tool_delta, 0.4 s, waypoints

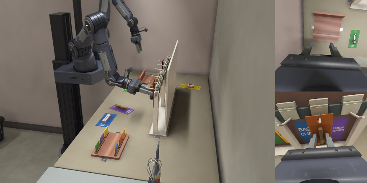R 71 550 1260, 94 27 -20, -21 0 -98, 30. L 16 495 1948, 25 97 -6, -21 0 -98, 59. Base. Camera 717, 0 40 92, 100 0 0

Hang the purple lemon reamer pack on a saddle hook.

R491496443499481506510 L500500500500500500500 B500500500
